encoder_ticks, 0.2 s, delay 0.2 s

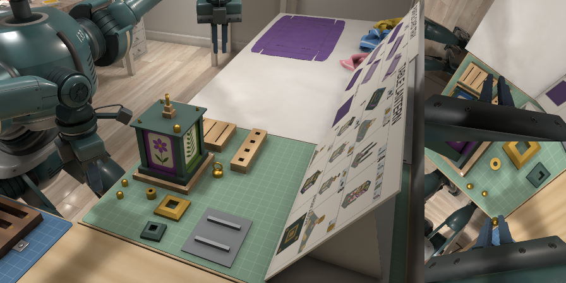R joints 128 52 -116 136 -71 78 17, 304 -181 82, 0 0 -100, 86 -51 0, 14. L joints 135 61 -110 110 117 -101 -16, 381 282 201, 0 0 -100, 91 42 0, 11. Torso joints 256. Base. Camera 761 -589 563, -35 74 -57, 91 41 -3
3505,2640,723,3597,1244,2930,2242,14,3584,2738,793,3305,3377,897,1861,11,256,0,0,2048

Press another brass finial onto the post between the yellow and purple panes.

3548,2434,848,3423,1416,2976,2275,7,3585,2738,793,3305,3377,897,1861,11,256,0,0,2048
